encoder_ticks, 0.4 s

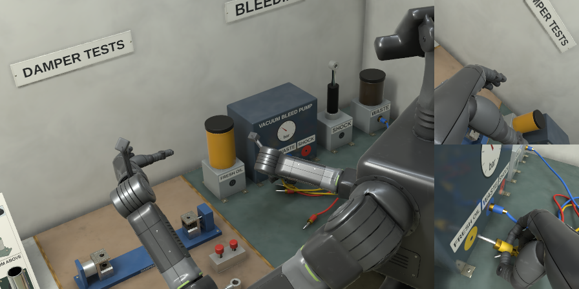R joints 27 4 -13 70 -35 -95 127, 533 -323 36, 42 -16 -89, -36 -93 0, 3, tips 17 34 106, 18 58 107, 7 45 62, -10 44 56, -22 42 50. L joints 38 25 -9 95 68 -61 66, 589 142 387, 14 -97 -17, -96 -18 21, 96, tips 15 12 123, 21 -106 124, 4 -106 125, -13 -107 122, -28 -104 102. Torso joints 396. Base. Camera -274 889 1124, 55 -63 -54, -79 -61 -8
2358,2098,1895,2839,1652,970,3496,3,17,34,106,18,58,107,7,45,62,-10,44,56,-22,42,50,2484,2332,1948,3124,2818,1354,2794,96,15,12,123,21,-106,124,4,-106,125,-13,-107,122,-28,-104,102,396,0,0,2048

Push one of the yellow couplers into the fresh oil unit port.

2359,2097,1895,2839,1651,970,3496,0,19,47,99,22,43,99,7,45,62,-10,44,56,-22,42,51,2484,2332,1948,3124,2819,1354,2793,96,15,12,123,21,-106,124,4,-106,125,-13,-107,122,-28,-104,102,397,0,0,2048
